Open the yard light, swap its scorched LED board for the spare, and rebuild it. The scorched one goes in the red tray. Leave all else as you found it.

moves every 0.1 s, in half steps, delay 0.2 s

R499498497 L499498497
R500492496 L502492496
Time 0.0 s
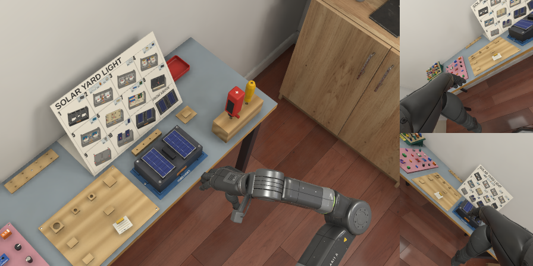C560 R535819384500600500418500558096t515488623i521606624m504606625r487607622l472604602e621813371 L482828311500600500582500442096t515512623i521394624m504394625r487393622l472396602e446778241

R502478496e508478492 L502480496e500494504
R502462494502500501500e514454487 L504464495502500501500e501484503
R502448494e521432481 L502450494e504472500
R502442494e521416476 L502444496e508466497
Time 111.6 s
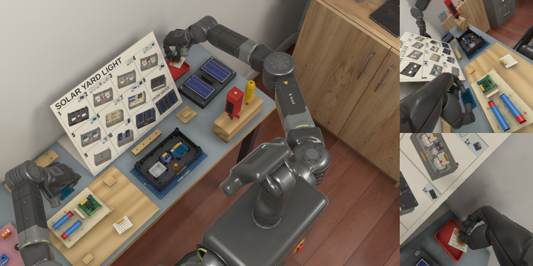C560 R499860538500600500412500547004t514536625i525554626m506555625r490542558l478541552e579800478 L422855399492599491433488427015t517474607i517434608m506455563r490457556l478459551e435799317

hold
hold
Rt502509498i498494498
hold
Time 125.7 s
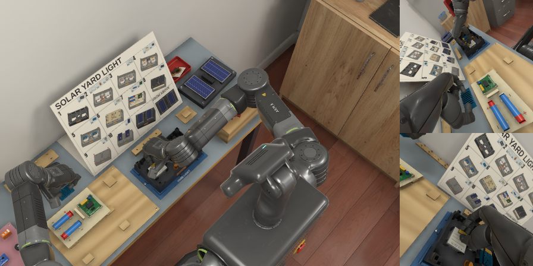C560 R486868434501600501426500568005t515535625i524555625m506554626r490541558l478541552e562810471 L422854399492599492433488427015t517474607i517434608m506455563r490457556l478459551e435798317

R503512500
R504512498
R506512500e497498500
Re497498500
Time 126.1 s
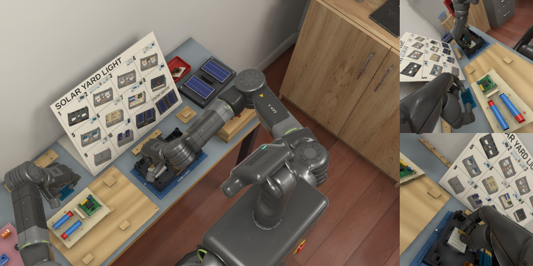C560 R486869434503600504425500567005t515535625i524554625m506554626r490542557l478541552e560810470 L421854399492599492433489427015t517474607i517434608m506455563r490457556l478459551e435798317

hold
hold
hold
hold
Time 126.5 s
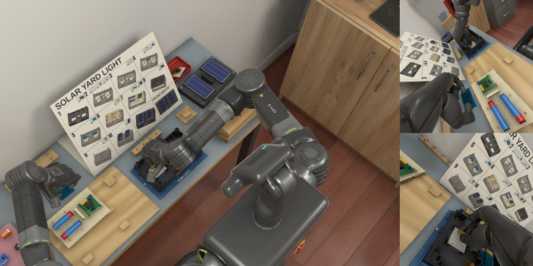C560 R486871434504600503425501566005t514535625i524554625m506554626r490542557l478541552e560810470 L422855399492599491432488427015t517474607i517434608m506455563r490457556l478459551e435799317

R503500500
hold
hold
hold
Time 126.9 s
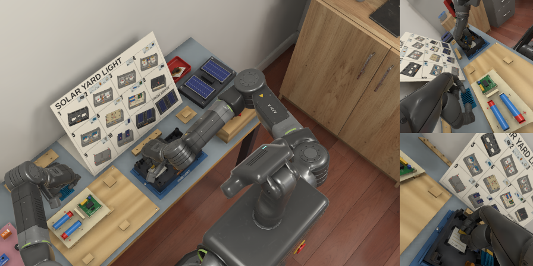C560 R486871434504600503425501566004t514535625i524554625m506554626r490542557l478541552e560810470 L421855399492599492433489427015t517474607i517434608m506455563r490457556l478459551e435799317

hold
hold
hold
hold
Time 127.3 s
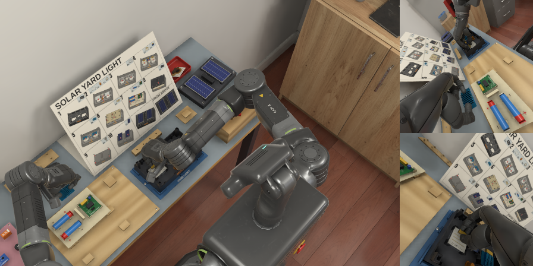C560 R486871434504600503425501566004t514535625i524554625m506554626r490542557l478541552e560810470 L422855399492599492433488427015t517474607i517434608m506455563r490457556l478459551e435799317

hold
hold
hold
hold
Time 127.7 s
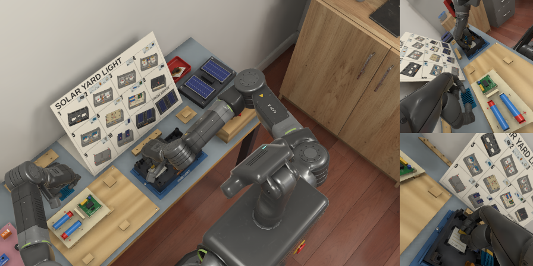C560 R486871434504600503425501566004t514535625i524554625m506554626r490542557l478541552e560810470 L421855399492599492433488427015t517474607i517434608m506455563r490457556l478459551e435798317

hold
hold
hold
Lt499495498i502508496
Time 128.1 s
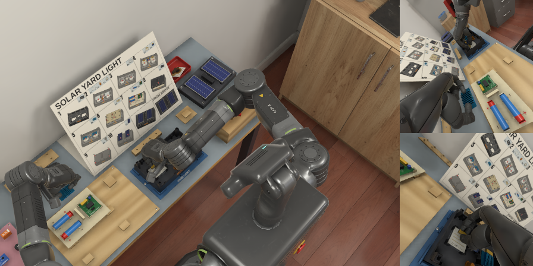C560 R486871434504600503425501566004t514535625i524554625m506554626r490542557l478541552e560810470 L421855399492599492433488427015t517474607i517434608m506455563r490457556l478459551e435798317

hold
hold
hold
hold
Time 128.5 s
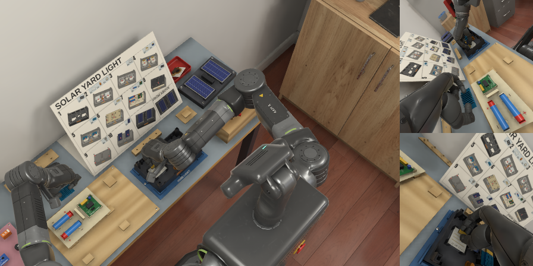C560 R486871434504600503425501566004t514535625i524554625m506554626r490542557l478541552e560810470 L421855399492599492433488427015t516474607i518434608m506455563r490457556l478459551e435798317

hold
hold
hold
hold
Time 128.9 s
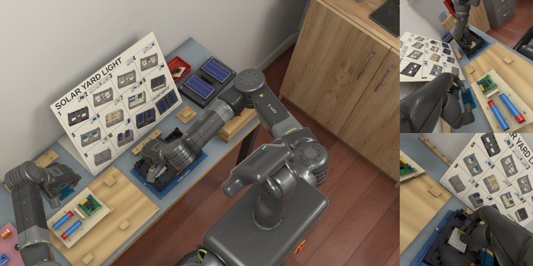C560 R486871434504600503425501566004t514535625i524554625m506554626r490542557l478541552e560810470 L421855399492599492433488427015t516474607i518434608m506455563r490457556l478459551e435798317

hold
hold
hold
hold
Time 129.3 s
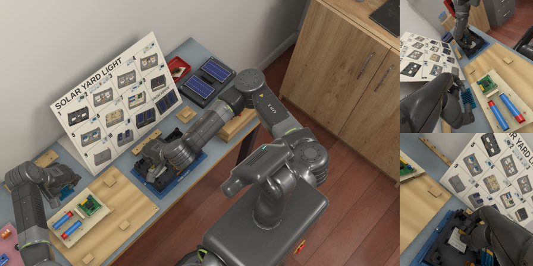C560 R486871434504600503425501566004t514535625i524554625m506554626r490542557l478541552e560810470 L421855399492599492433488427015t516474607i518434608m506455563r490457556l478459551e435798317

hold
hold
hold
Rt501509497m500495497
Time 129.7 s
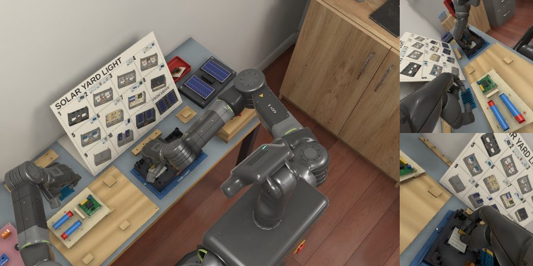C560 R486871434504600503425501566004t514535625i524554625m506554626r490542557l478541552e560810470 L421855399492599492433489427015t516474607i518434608m506455563r490457556l478459551e435798317

hold
hold
hold
hold
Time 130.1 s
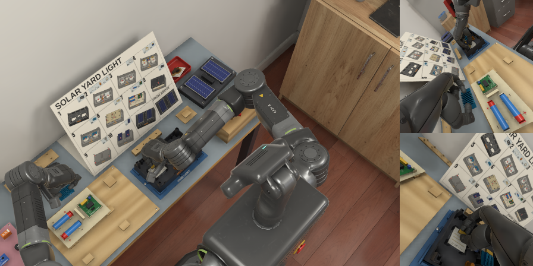C560 R486871434504600503425501566004t514535625i524554625m507554626r490542557l478541552e560810470 L421855399492599492433489427015t516474607i518434608m506455563r490457556l478459551e435798317

hold
Lt501495497i500507497
hold
hold
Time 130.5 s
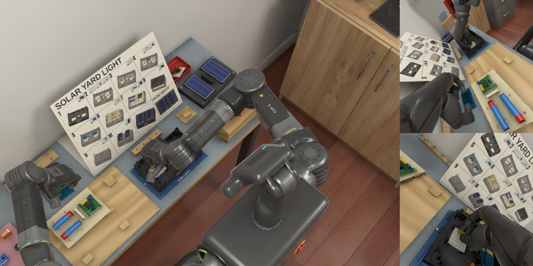C560 R486871434504600503425501566004t514535625i524554625m507554626r490542557l478541552e560810470 L421855399492599492433489427015t516474607i518434608m506455563r490457556l478459551e435798317

hold
hold
hold
hold
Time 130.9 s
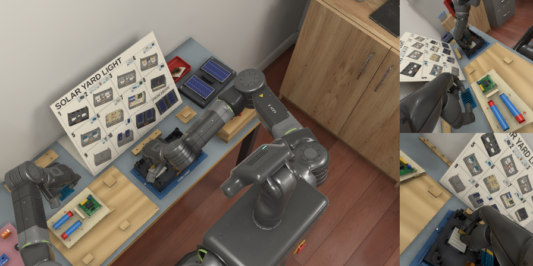C560 R486871434504600503425501566004t514535625i524554625m507554626r490542557l478541552e560810470 L421855399492599492433489427015t517474607i517434608m506455563r490457556l478459551e435798317

hold
hold
hold
hold
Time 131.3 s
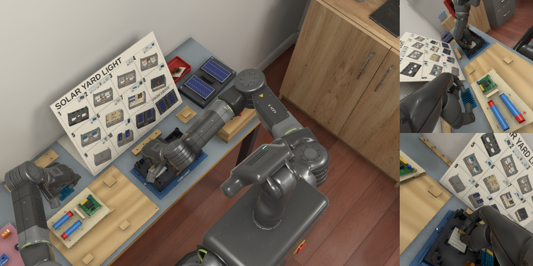C560 R486871434504600503425501566004t514535625i524554625m507554626r490542557l478541552e560810470 L421855399492599492433489427015t517474607i517434608m506455563r490457556l478459551e435798317

hold
hold
hold
hold
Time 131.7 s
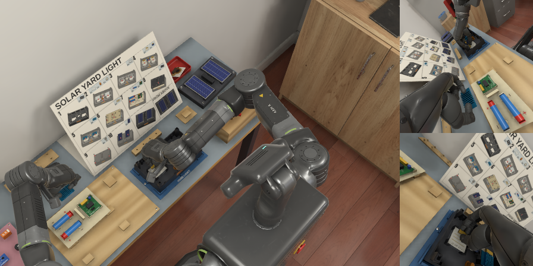C560 R486871434504600503425501566004t514535625i524554625m507554626r490542557l478541552e560810470 L421855399492599492433489427015t517474607i517434608m506455563r490457556l478459551e435798317

hold
hold
hold
hold
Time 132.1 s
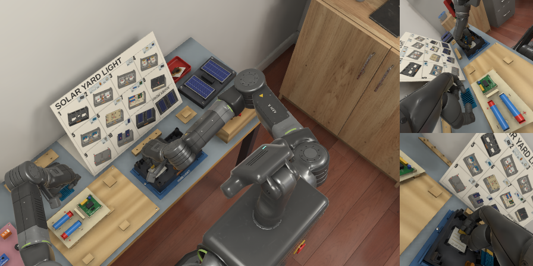C560 R486871434504600503425501566004t514535625i524554625m507554626r490542557l478541552e560810470 L421855399492599492433489427015t517474607i517434608m506455563r490457556l478459551e435798317

hold
hold
Rt502509498m499495498
hold
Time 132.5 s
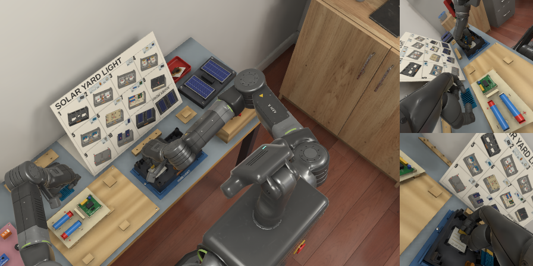C560 R486871434504600503425501566004t514535625i524554625m507554626r490542557l478541552e560810470 L421855399492599492433489427015t517474607i517434608m506455563r490457556l478459551e435798317

Rt501504499i500498500m499498499
Rt500500499i500499500m501500500
Rt500499500i500501500m501501500
Rt500498500i500502500m501502500
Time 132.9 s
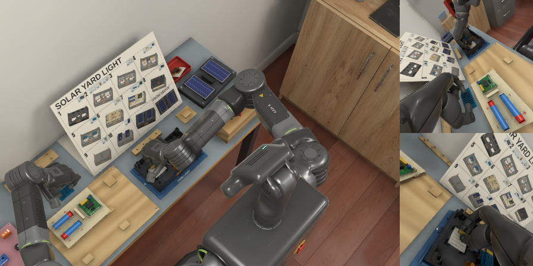C560 R486871434504600503425501566005t515535625i524555626m507554626r490542557l478541552e560810470 L422855399492599492433488427015t517474607i517434608m506455563r490457556l478459551e435798317

Rt500498500i500503500m500502500
Rt500497500i500503500m500503500
Rt500496500i500504500m500503500
Rt500496500
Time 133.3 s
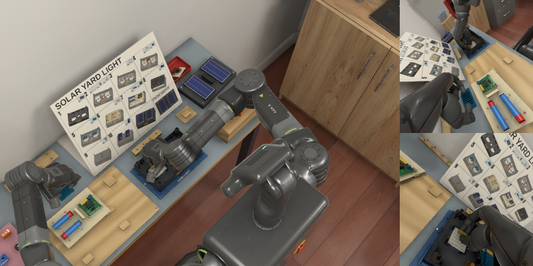C560 R486871434504600503425501566008t515533625i524556626m508556626r490542557l478541552e560810470 L421854399492599492433489427015t517474607i517434608m506455563r490457556l478459551e435798317

Rt500496500
hold
R503486500
R503462500
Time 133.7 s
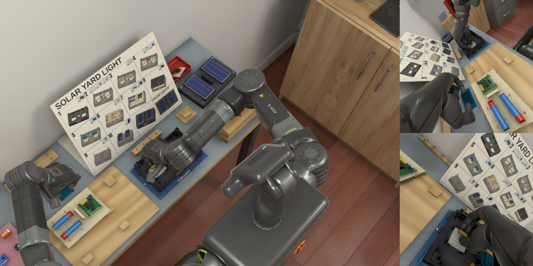C560 R486871434504600503425501566016t514529625i524560626m508559626r490542557l478541552e560810470 L421855399492599492433489427015t517474607i517434608m506455563r490457556l478459551e435798317

R506432506500498500500t500503500m499502500r500499502l500500502
R516412515500496500500t500504500
R530410535499492501500t501504500r500499506l500498505e553446529
R549426558499486501500m500500499r500499505e588448535
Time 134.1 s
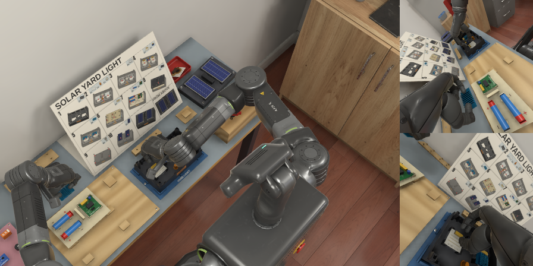C560 R486864434504600503425501566017t514528625i524560626m507559626r490542557l478541552e560807471 L421855399492599491432488427015t517474607i517434608m506455563r490457556l478459551e435798317

R561440575499480501500m500500499r500500503l500500503 L516498507
R565448579497480500500t500501500r500500502l501500502 L539500518
R565446579497480500500r500500502 L567500528
R564446578497480503500 L589500538e500496514
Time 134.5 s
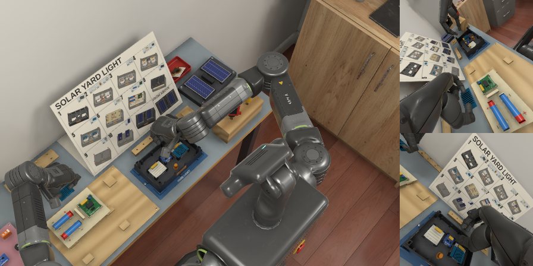C560 R495848445503600503419501559014t515532625i524560626m507561625r490540563l478539557e577797478 L422855399492599492433489427015t517474607i517434608m506455563r490457556l478459551e435798317

R564446578497480503500r500500502l500500501 L601502544e501494525
R562448576499480501500l500500501 L604502547e502498532
R561448578499480501500 L607502547e504502540
R558450575499480501500 L604502544e505502544
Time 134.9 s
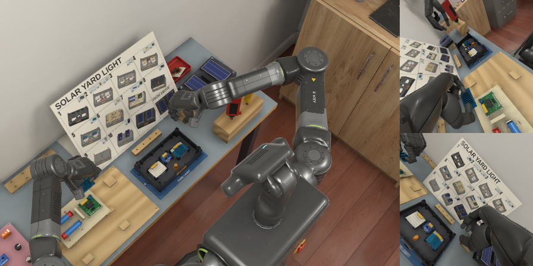C560 R508837461501600501411500546013t515533624i524560626m507561625r490540565l479539559e604792478 L439855407492599491433488427015t517474607i517434608m506455563r490457556l478459551e435798320

R552456564499484501500 L604502544e507498551
R541466547499488501500 L604502544e510496559
R523478528500492500500 L604502544e514496566
R510488510 L604502544t498494497e518498568
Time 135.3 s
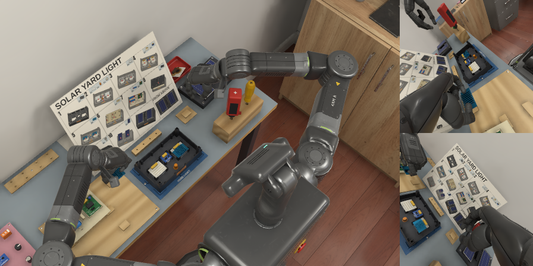C560 R521827477500600500406500534013t515533624i524560626m507561625r490540566l479539559e621789474 L461856417492599491433488427015t517474607i517434608m506455563r490457556l478459551e436798329

L594506540e520500563
L580516532
L557530521
L531544511
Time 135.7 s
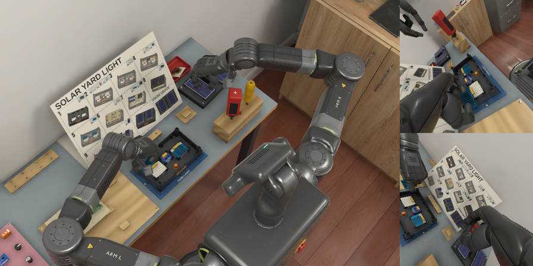C560 R524825481500600500405500531013t515533624i524560626m507561625r490540566l479539559e625789472 L483857427492599491433488427015t516474607i517434608m506455563r490457556l478459551e440797343

L511552503
L501550499
R500498497 L500536497
L500518497t501495497
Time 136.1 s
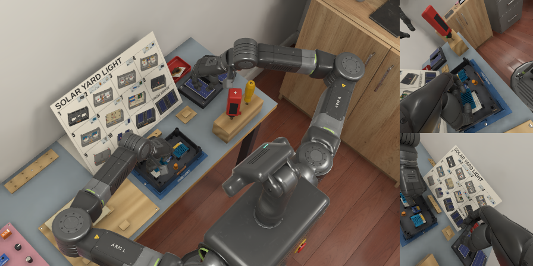C560 R524825481500600500405500531013t515533624i524560626m507561625r490540566l479539559e624789473 L491866430492599491433488427015t515474607i517434608m506455563r490457556l478459551e443802350

hold
hold
hold
hold
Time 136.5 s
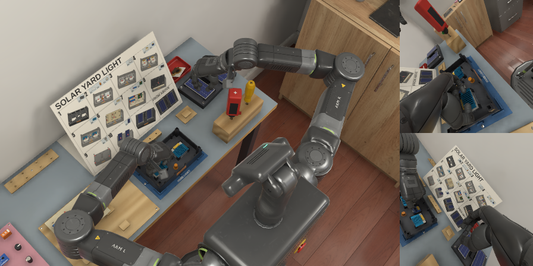C560 R524825481500600500405500531013t515533624i524560626m507561625r490540566l479539559e624789473 L491871430492599491433488427015t516474607i517434608m506455563r490457556l478459551e443805350

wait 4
R497498494 L498498496
L497498494
hold
hold
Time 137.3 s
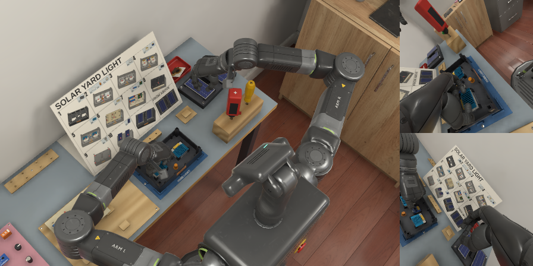C560 R524825480500600500405500531013t515533624i524560626m507561625r490540566l479539559e624789473 L491871430492599491433488427015t516474607i517434608m506455563r490457556l478459551e443805349

hold
L501498499497496497500
L501500499496494496500
L501504499
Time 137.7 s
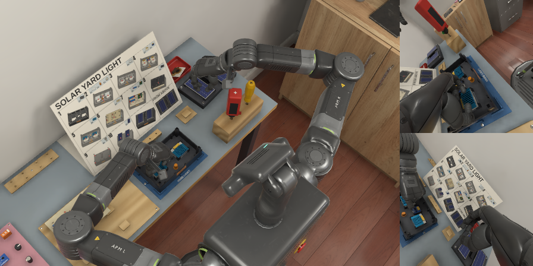C560 R523825480500600500405500531013t515533624i524560626m507561625r490540566l479539559e624789473 L490871430492599491433488427015t516474607i517434608m506455563r490457556l478459551e443805349

L500506497
L499506499
L497504500
L499504499
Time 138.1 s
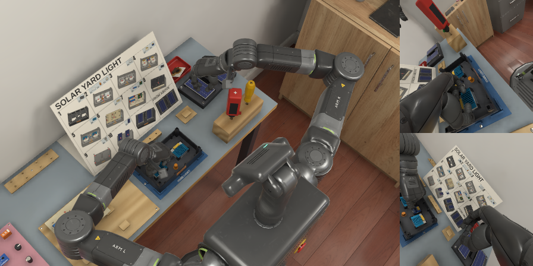C560 R523825480500600500405500531013t515533624i524560626m507561625r490540566l479539559e624789473 L490872430494599489434488426015t516474607i517434608m506455563r490457556l478459551e443806350

L499504499
L500506497
L500504497
hold
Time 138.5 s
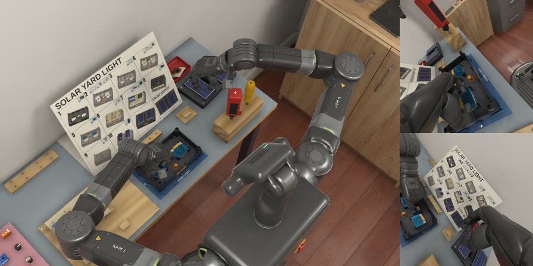C560 R523825480500600500405500531013t515533624i524560626m507561625r490540566l479539559e624789473 L490874430494599489434488426015t516474607i517434608m506455563r490457556l478459551e444807350

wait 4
Lt500497499i500503499
Lt500501500i500501500
Li500499500
Lt500502500i500498500
Lt500503500i500497500
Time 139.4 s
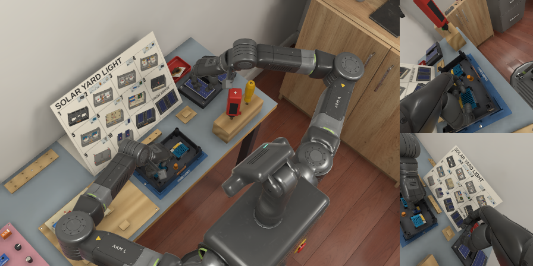C560 R523825480500600500405500531013t515533624i524560626m507561625r490540566l479539559e624789473 L490874430494599489434488426015t516474607i517434608m506455563r490457556l478459551e444807350

Lt500503500i500497500
hold
hold
L501492499t499501500
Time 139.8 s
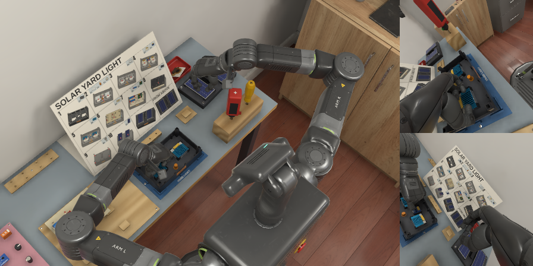C560 R523825480500600500405500531013t515533624i524560626m507561625r490540566l479539559e624789473 L490874430494599489434488426019t516477607i517431608m506455563r490457556l478459551e444807350

L501480499e497484500
L500460497t500499500i499499500m500501503r500501502l500501501e496474502
L500440497m500501507r500500504l500501504e493468496
L488432489m500502507r500501505l500501503e488466486
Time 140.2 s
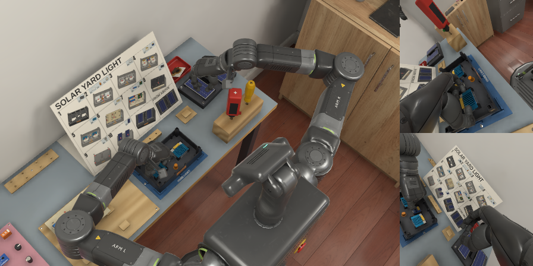C560 R523825480500600500405500531013t515533624i524560626m507561625r490540566l479539559e624789473 L490872430494599489434488426021t516479607i517430608m506455563r490457556l478459551e444806350

L468438475m500501507r500501503l501501505e482468469
L455456466m500500505r500503504l501501504e481480457
L457478467l501501504e485490461
L473494477r500501504e491498475
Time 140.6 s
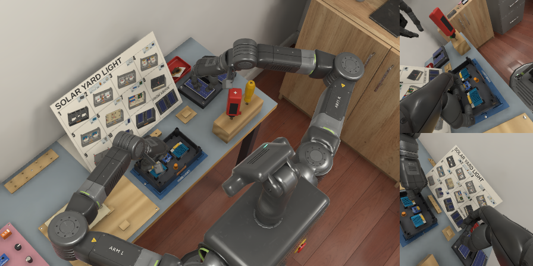C560 R524825480500600500405500531013t515533624i524560626m507561625r490540566l479539559e624789473 L486859427494599490434488426019t516477607i517429608m506457571r490458561l478460556e441799346

L488500489m500500501e495498487
L497498497l500500501
Lr500500501
hold
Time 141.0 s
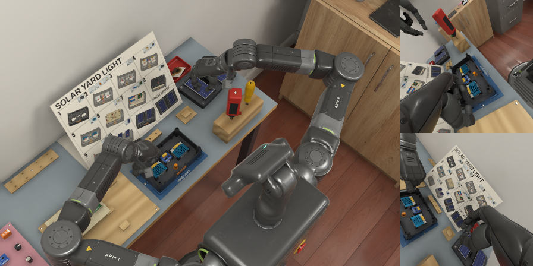C560 R523825480500600500405500531013t515533624i524560626m507561625r490540566l479539559e624789473 L481858424494599489434488426020t516477607i517429608m506457574r490460565l479461559e439798340

Lt501500501i500499502m500500501
Lt502505508i500492510m499499512
Lt501517516i501479517m499491532
Lt500528515i504471513m499462547
Lt500529508i507475506m501440538
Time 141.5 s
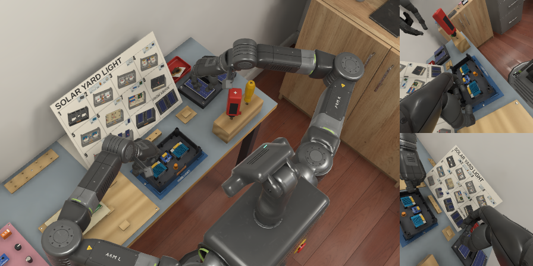C560 R523825480500600500405500531013t515533624i524560626m507561625r490540566l479539559e624789473 L481858424494599489434488426020t516477608i517428609m506457575r490460566l478461560e439798341

Lt499519501i505487500m501453519
Lt498508499i504495499m501471502
Lt498503500m500488500
Li501499500m500493500
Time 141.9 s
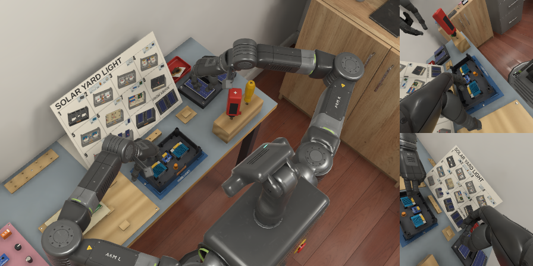C560 R523825480500600500405500531013t515533624i524560626m507561625r490540566l479539559e624789473 L481858424494599489434488426094t517509624i522395624m506405626r490460566l478461560e439798341

hold
Lt500501500
hold
hold
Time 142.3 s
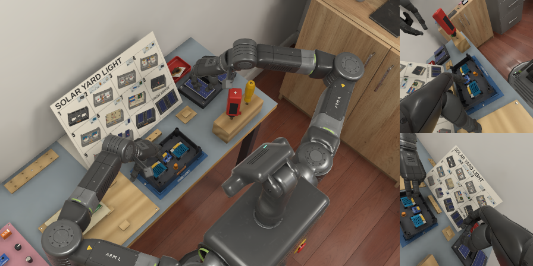C560 R523825480500600500405500531013t515533624i524560626m507561625r490540566l479539559e624789473 L481858424494599489434488426096t515511623i524393624m506394625r490460566l478461560e439798341

hold
Re503488500
Re504478498
Re504472496 Le500496500
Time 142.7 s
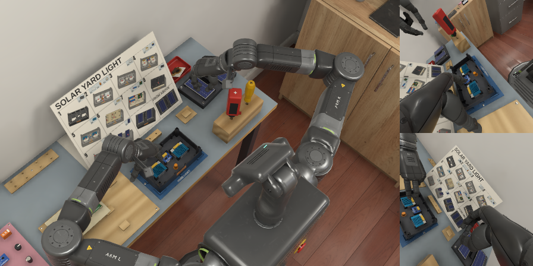C560 R523825480500600500405500531013t515533624i524560626m507561625r490540566l479539559e624789473 L481858424494599489434488426096t515512623i524394624m506394625r490460566l478461560e439798341

Re501474496
Re504478496
Re501474496
Re498474496
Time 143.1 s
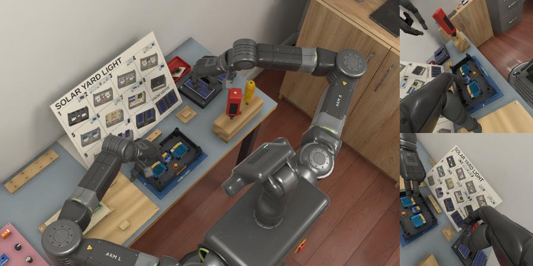C560 R524825480500600500405500531013t515533624i524560626m507561625r490540566l479539559e625784472 L481858424494599489434488426096t515512623i524394624m506394625r490460566l478461560e439797341

Re498474496
Re501480496
hold
hold
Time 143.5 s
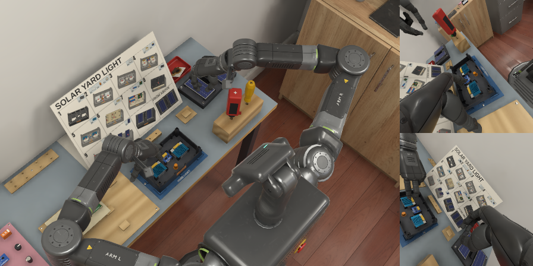C560 R523825480500600500405500531013t515533624i524560626m507561625r490540566l479539559e625779471 L481858424494599489434488426096t515512623i524394624m506394625r490460566l478461560e439797341

hold
R499506518 L488498489501500499500t500491501i500504501m500505500
R498518542500504503500 L476498479t500485501i500510501m500510500
R497530567502506504500 L464498471503500500500t500485501i500512501m500512500
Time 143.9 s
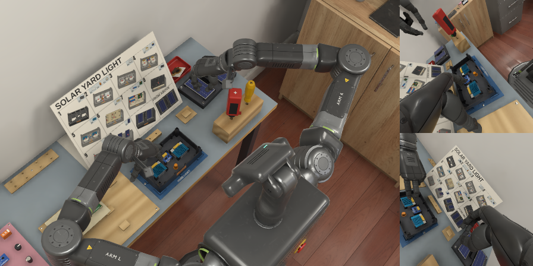C560 R523825480500600500405500531013t515533624i524560626m507561625r490540566l479539559e625777471 L481858424494599489434488426096t515512623i524394624m506394625r490460566l478461560e439797341

R496534582503506506500 L455498466504500498500t500487500i500512500m500512500
R496538591504508507500e489508506 L448500459504500498500t500487500i500511500m500512500
R498540592504508507500e482502507 L445500456504502498500t500486500i500512500m500512500
R495542592504508507500e472506512 L441498455506502500500t500485500i500512500m500512500
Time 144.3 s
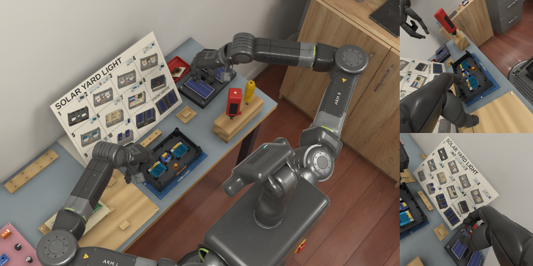C560 R523831494498600501406497534013t515533624i524560626m507561625r490540566l479539559e624780472 L474857419495599491434490425075t515496624i524407625m506406625r490460566l478461560e437798333

R489542592503508506500 L441498455t500488500i500512500m500512500
R475546584503508506500 L441498455503500500500t500491500i500512500m500512500
R461550579504508507500 L441498455504500498500t500492500i500512500m500512500
R445550566504508507500 L440498456504500498500t500491500i500513500m500512500
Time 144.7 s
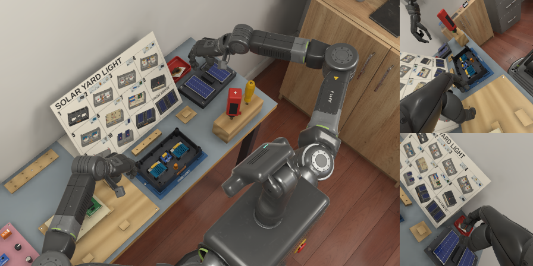C560 R522839511494600502408493538013t515533624i524560626m507561625r490540566l479539559e618781474 L463858411495600495434493426047t515481624i524420625m506419625r490460566l478461560e435799321

R433548558503506506500 L441500455504502498500t500498499i500503499m500502499
R429548548504506504500 L442498456506502500500t501482494i499510497m500509496r500499498l501500498
R432550540503506503500e407536505 L441498455t500498500i500503500m500504500r500500501l501500500e503496459
R447548527503504503500e425536500 L444498455503500500500t500492498i499505499m500505499r500499500l500500499e503496465
